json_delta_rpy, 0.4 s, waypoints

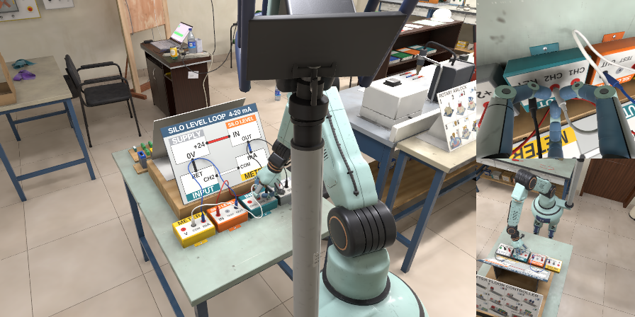R 487 -59 61, 26 27 -93, 54 76 37, 16, tips 0 -16 132, 14 8 132, -14 8 132. Base. Camera -372 534 907, 73 -42 -54, -52 -86 -2

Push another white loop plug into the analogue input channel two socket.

{"arm": {"position": {"x": -0.9, "y": 1.0, "z": 8.4}, "rotation": {"roll": -5.3, "pitch": 6.1, "yaw": 0.2}, "grip": 0.14, "thumb": {"thumb_x": 0.0, "thumb_y": -0.8, "thumb_z": 0.0}, "index": {"index_x": 2.0, "index_y": 1.5, "index_z": -0.3}, "middle": {"middle_x": -0.7, "middle_y": 1.0, "middle_z": 0.0}}, "base": {"forward": -0.1, "left": 0.2, "turn_left": 0.0}}
